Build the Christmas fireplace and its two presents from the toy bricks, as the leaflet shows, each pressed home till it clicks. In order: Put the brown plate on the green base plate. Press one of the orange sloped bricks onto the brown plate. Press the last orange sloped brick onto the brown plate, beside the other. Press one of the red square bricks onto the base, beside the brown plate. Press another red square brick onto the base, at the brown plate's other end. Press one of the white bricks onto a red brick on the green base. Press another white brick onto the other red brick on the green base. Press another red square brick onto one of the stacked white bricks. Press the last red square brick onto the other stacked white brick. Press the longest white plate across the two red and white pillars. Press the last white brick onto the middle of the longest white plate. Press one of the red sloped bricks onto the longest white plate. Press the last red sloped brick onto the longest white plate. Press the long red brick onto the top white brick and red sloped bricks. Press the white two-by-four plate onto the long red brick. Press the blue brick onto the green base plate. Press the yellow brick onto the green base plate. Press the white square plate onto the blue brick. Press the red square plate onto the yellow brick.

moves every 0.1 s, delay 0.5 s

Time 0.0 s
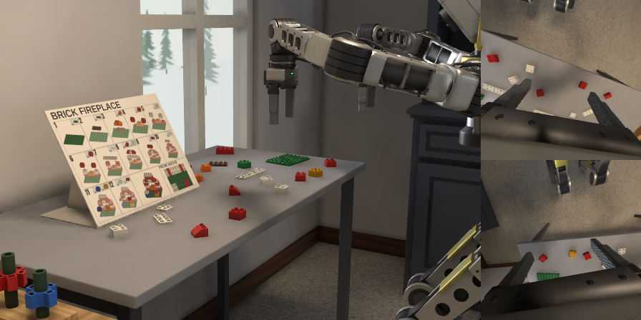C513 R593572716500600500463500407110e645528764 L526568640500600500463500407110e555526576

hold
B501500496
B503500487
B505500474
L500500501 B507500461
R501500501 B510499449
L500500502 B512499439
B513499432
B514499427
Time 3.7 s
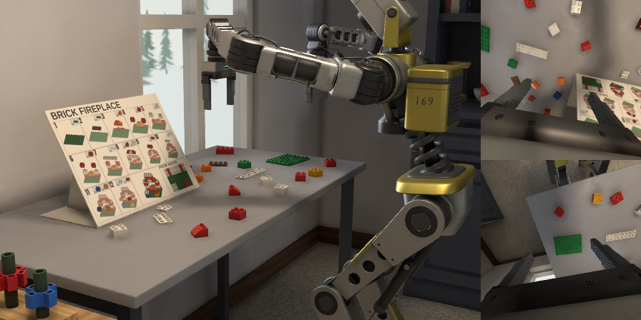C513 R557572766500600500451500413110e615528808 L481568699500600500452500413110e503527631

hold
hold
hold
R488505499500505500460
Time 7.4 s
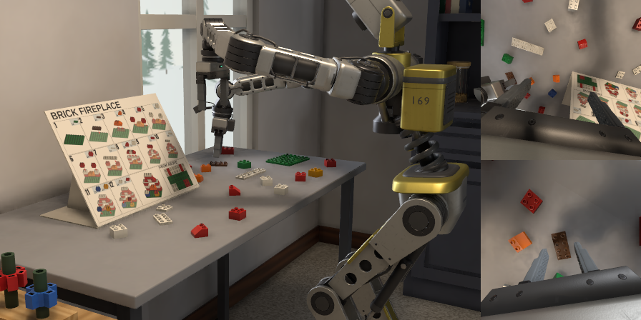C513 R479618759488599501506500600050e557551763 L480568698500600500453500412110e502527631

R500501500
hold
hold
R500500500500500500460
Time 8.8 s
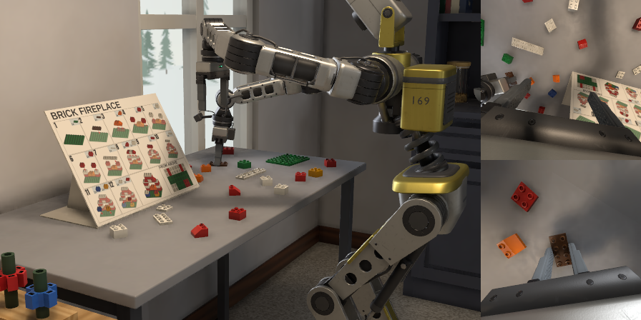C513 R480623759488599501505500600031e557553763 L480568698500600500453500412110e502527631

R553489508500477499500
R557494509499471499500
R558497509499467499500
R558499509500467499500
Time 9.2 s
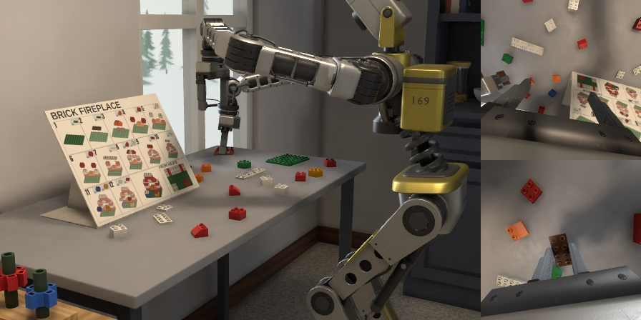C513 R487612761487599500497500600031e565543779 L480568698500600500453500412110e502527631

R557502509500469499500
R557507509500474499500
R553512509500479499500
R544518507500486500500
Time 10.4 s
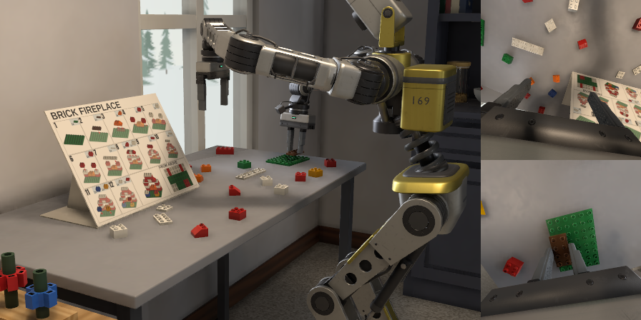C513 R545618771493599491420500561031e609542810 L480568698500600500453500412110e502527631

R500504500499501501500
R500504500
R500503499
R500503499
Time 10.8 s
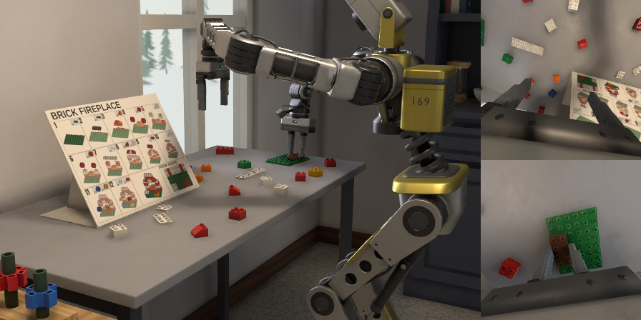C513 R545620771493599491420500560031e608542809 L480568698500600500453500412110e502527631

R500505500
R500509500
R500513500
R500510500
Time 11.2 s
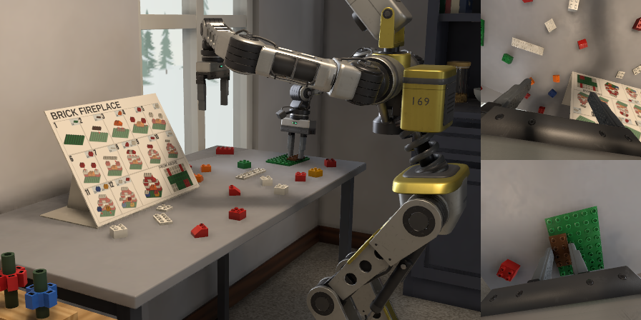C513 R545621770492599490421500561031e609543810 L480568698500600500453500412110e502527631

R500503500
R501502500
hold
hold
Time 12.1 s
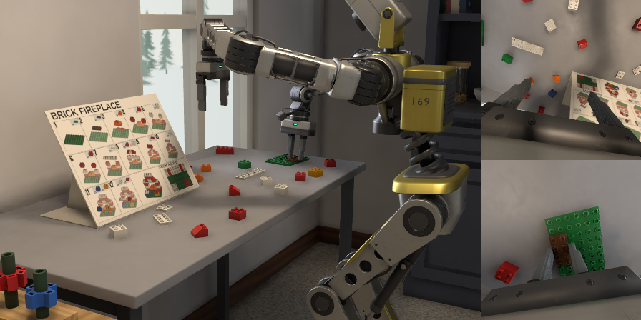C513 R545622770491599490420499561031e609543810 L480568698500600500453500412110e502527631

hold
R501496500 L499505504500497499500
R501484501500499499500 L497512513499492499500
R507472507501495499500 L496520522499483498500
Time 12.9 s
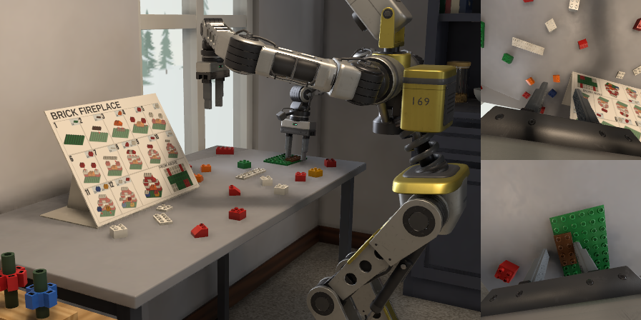C513 R545621770492599490420500560050e609542810 L480569699501600500456500410050e502528633

R542501536505464498500e545504498 L497517520502460494500
R539503534505470498500e544508496 L497517519503460494500
R533502529504479499500e538508494 L497516519504460494500
R525503523502487500500e529505493 L497515519504460495500
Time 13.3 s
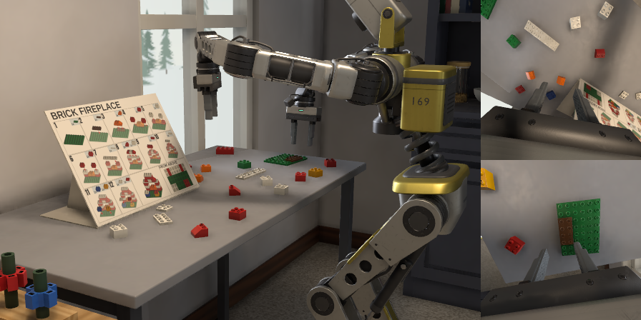C513 R554609779496600492408499540050e623539812 L478580711508600500496500400050e501532646

R518503516501493500500 L496516519505460495500
R511501510501497500500 L496517519506460496500
L495518519506460497500
L494522521506460498500
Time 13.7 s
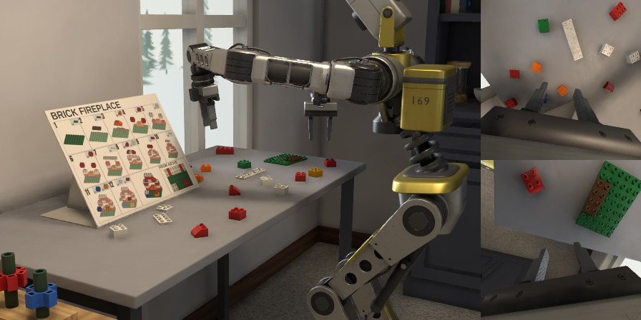C513 R571609794500600498400500494050e642541810 L476587720515599509552500414050e501536651

L493528523506461499500
L493531521506465499500
L495532517505473500500e501509508
L496529510504481501500
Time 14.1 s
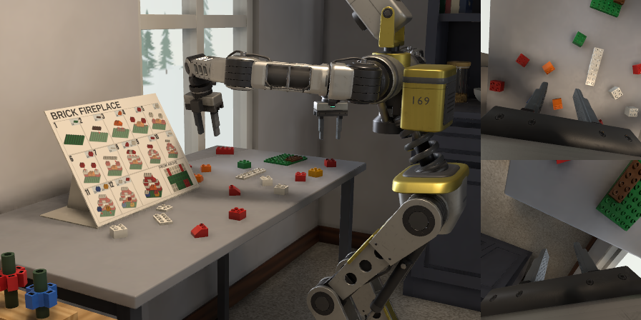C513 R578610800500600500401500485050e649543808 L475594728511596524591500458050e501541650

L497521505502489501500
L499513502501495500500
hold
hold
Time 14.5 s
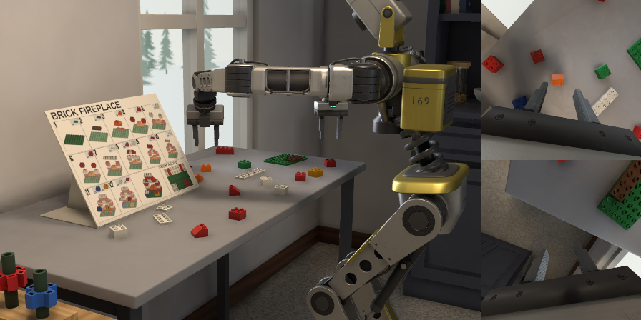C513 R578610800500600500401500485050e648543809 L472606737497594535600500510050e501546652

L500500499
hold
L500505500
L500513499500499500500
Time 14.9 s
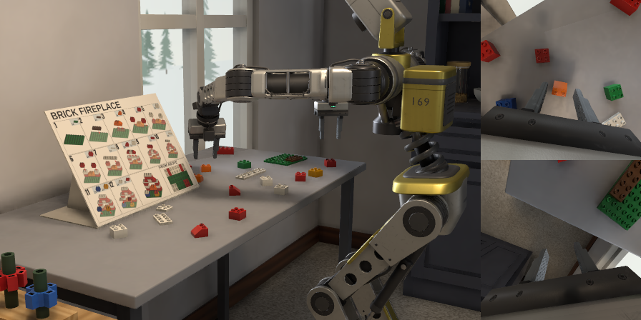C513 R578610800500600500401500485050e648543809 L471615739491593537597500524050e501548653

L500518499
L500517499
L500513500
L500509500
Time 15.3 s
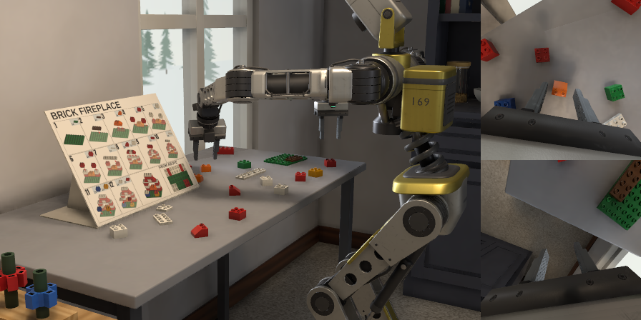C513 R578610800500600500401500485050e648543809 L471615739491593537597500524050e501548653

hold
hold
L500500500
hold
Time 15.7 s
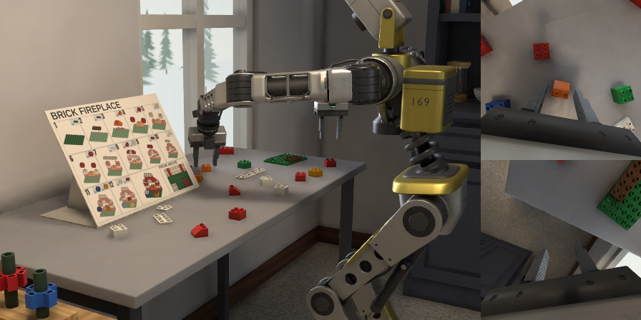C513 R578610800500600500401500485050e648543809 L471622738491593536597500525050e501552654

hold
L500500500500500500460
L500500500500500500460
L500500500500500500460
hold
L500500500500500500460
L500500500500500500490
L501494501500501500490
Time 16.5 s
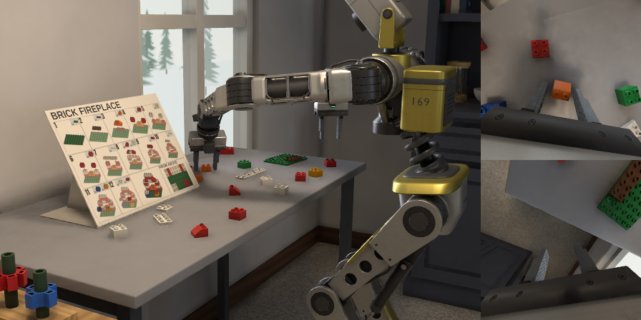C513 R578610800500600500401500485050e648543809 L471623738491593536597500525050e502552654

L502483501500501500490
L511473505500503500500
L525471512500505500500
L537476517499508500500
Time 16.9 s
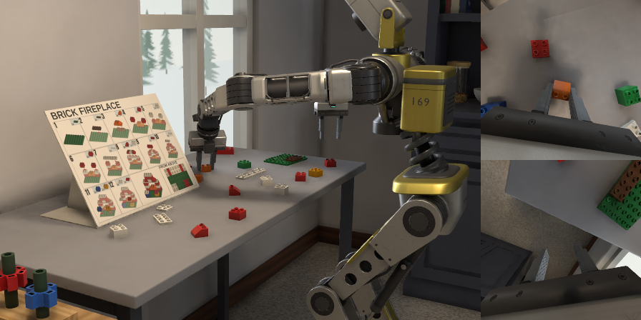C513 R578610800500600500401500485050e648543809 L471623738491593537597500525030e502552654

L544482520499511500500
L548488522500514500500
L550492523500517499500
L550494522500520499500
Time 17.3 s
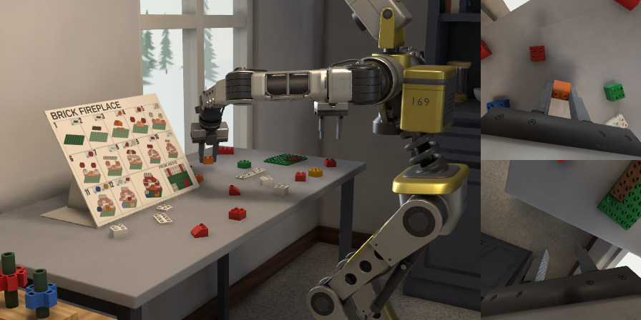C513 R578610800500600500401500485050e648543809 L476614741492593537598500521030e501547653

L550496522500522500500
L550498522500523500500
L550499522500523500500
L550500522501522499500
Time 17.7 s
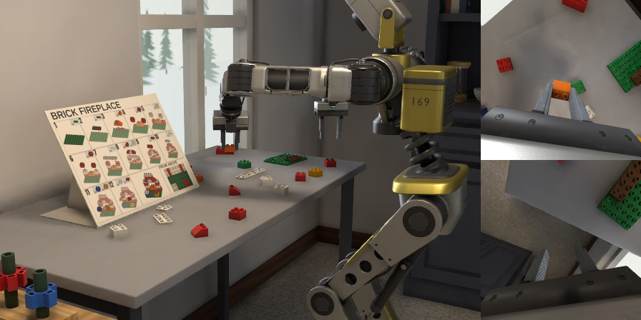C513 R578610800500600500401500485050e648543809 L496608750499593537600500501030e502544659

L550502521501520499500
L548505521500516500500
L547508521500512500500
L541513519500509500500
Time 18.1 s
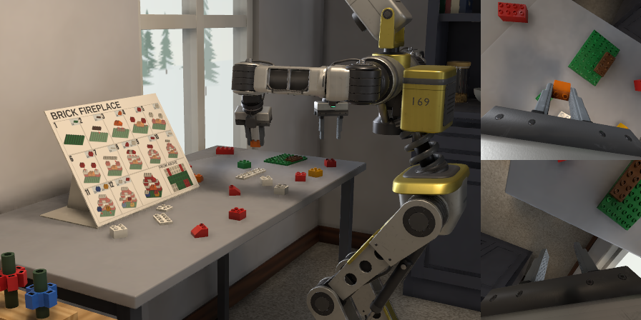C513 R578610800500600500401500485050e648543809 L517607760512593535595500468030e506545670

L532518515500506500500
L521519509500504500500
L511518504
L503513501501501500500
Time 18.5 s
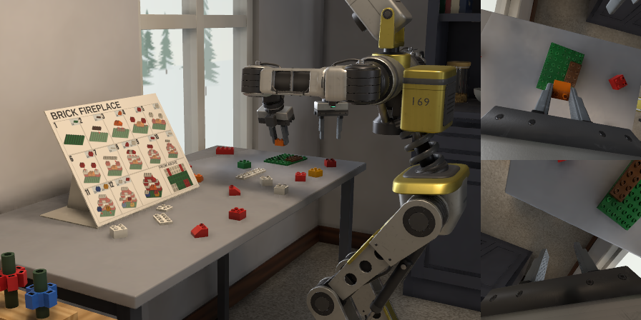C513 R578610800500600500401500485050e648543809 L537609769520593531584500446030e513548682

L500506500
hold
hold
L496500503
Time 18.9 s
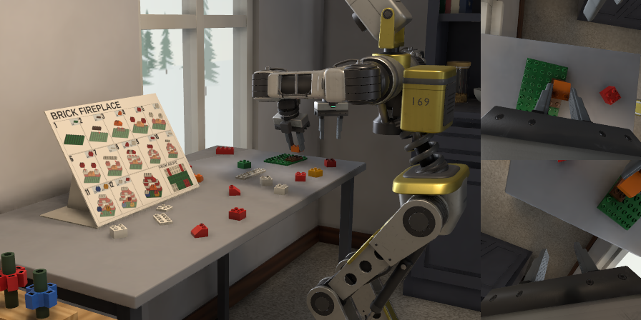C513 R578610800500600500401500485050e648543809 L547616774523593530580500440030e519553689

L494500504499499500500
L496501503
L499502501
L500503501
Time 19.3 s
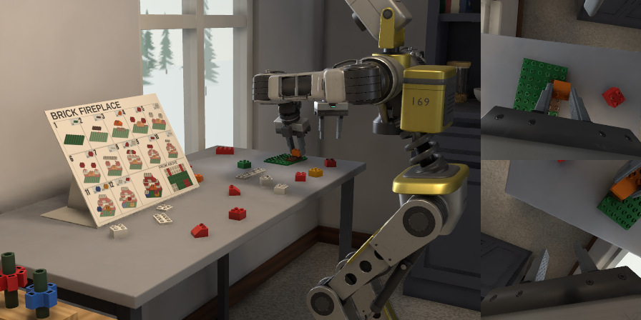C513 R578610800500600500401500485050e648543809 L547618774523593530580500440030e519554688

L500503500
L500503500
L500504500
L500508500
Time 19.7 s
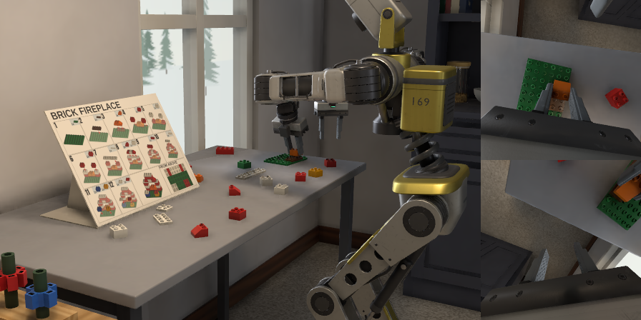C513 R578610800500600500401500485050e648543809 L546618775522593529580499440030e520554689

L500512501
L500507500
R500501501 L500502499
L500501499
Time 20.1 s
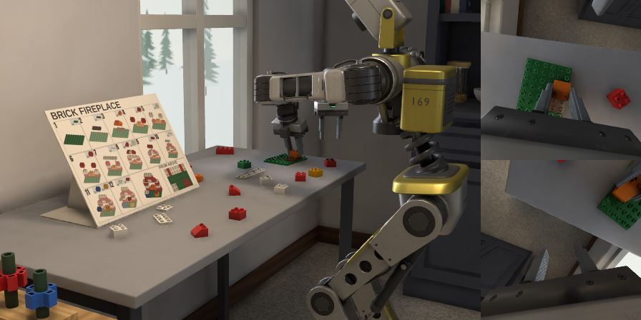C513 R578610799500600500401500485050e648543809 L546619775523593530580499440030e520555689

hold
hold
L500501500500500501519
hold
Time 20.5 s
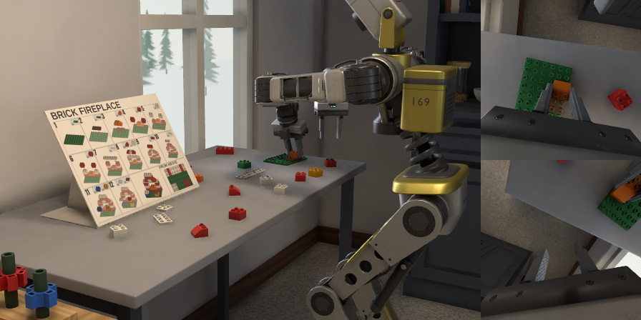C513 R578610800500600500401500485050e648543809 L546620775523593530580500441030e520555689

L500500500500500500500
hold
L499493500
L498481499e497485500
L490473492499499501500e491479493
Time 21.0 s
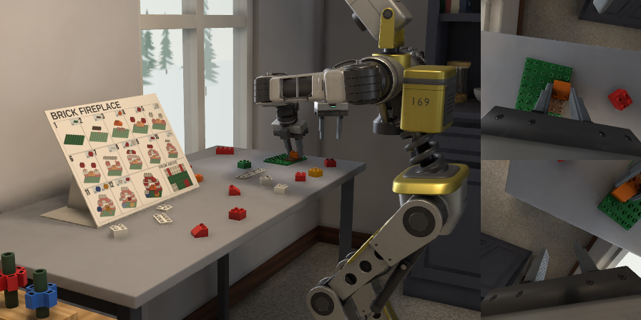C513 R578610800500600500401500485050e648543809 L546620775522593530580500441049e520555689

L476472481497498502500
L464477472496497503500
L459484466495496503500
L457489464494495504500
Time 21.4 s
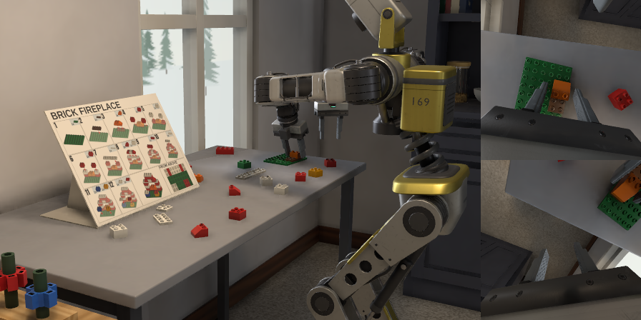C513 R578610800500600500401500485050e648543809 L546618775522593530580500441049e519553689

L456493464492493505500
L455496463490492506500
L455497463488491506500
L455497462487491506500
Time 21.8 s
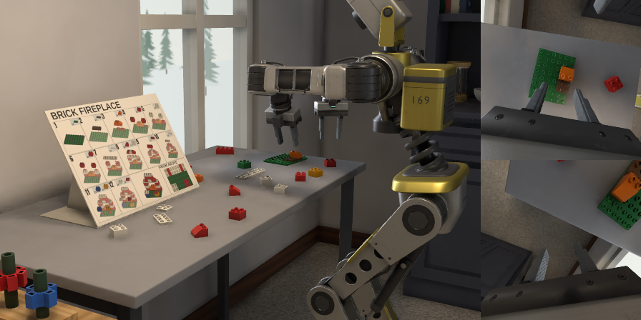C513 R578610800500600500401500485050e648542809 L535608766518595527582500443049e511544679

L455499462486490506500
L454500462487490506500
L455500462487490506500
L456501462488491505500
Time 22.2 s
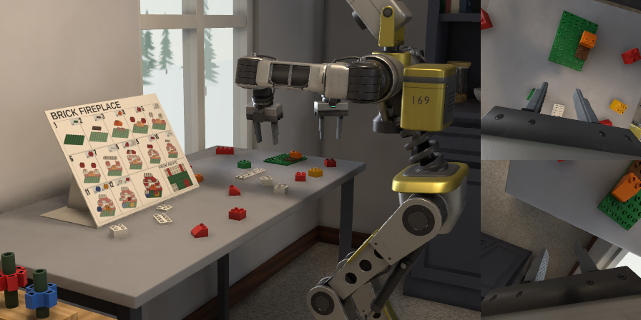C513 R578610800500600500401500485050e648542809 L516605750509598516588500452049e506539669

L456503463489492504500
L457505463491494503500
L458508464492495502500
L462512468494496501500
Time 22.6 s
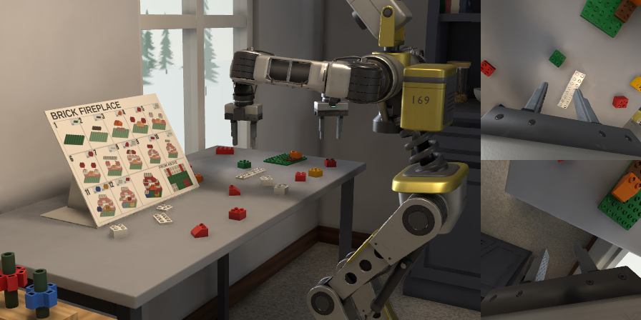C513 R578610800500600500401500485050e648542809 L497604734499600498594500466049e504536664

L469517474496498501500
L479519482498499501500
L489518491499499501500
L496513497
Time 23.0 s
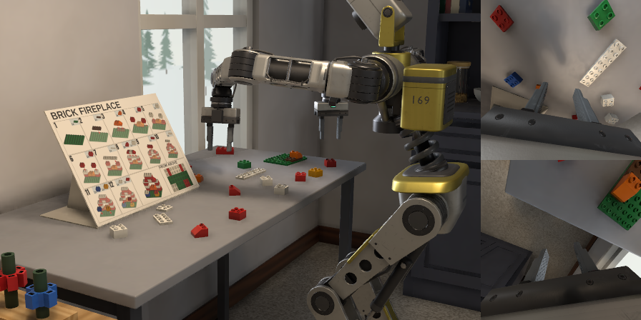C513 R578610800500600500401500485050e648542809 L479606718496598482597500476049e503537660

L499506500
hold
hold
hold
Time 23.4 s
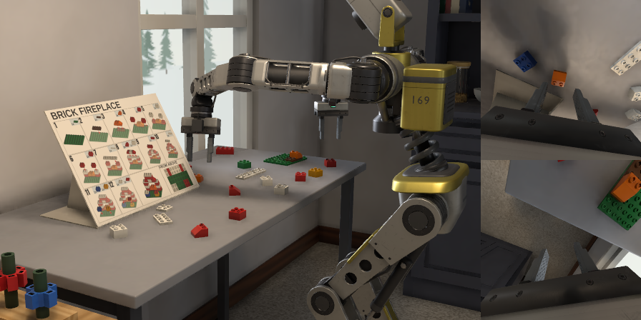C513 R578610800500600500401500485050e648542809 L467613707496597477598500479049e502542658

hold
hold
L501500501
L501500501499500500500
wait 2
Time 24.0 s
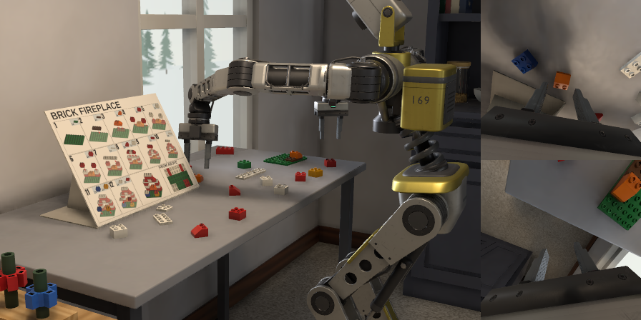C513 R578610800500600500401500485050e648542809 L466615707495597477598500480049e502543658

hold
L500508499
L500516499
L500519499
L500515500
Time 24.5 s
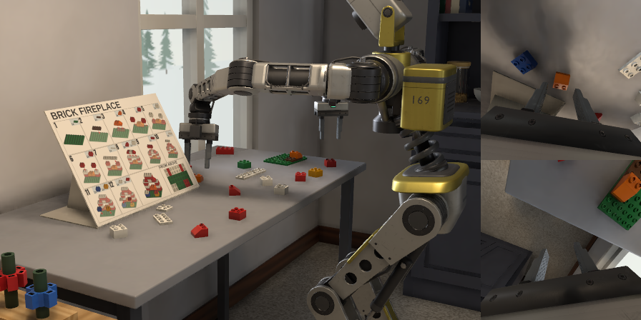C513 R578610800500600500401500485050e648542809 L467615707495597476598500480049e502543659

L500510500
L499506500
hold
L500501500
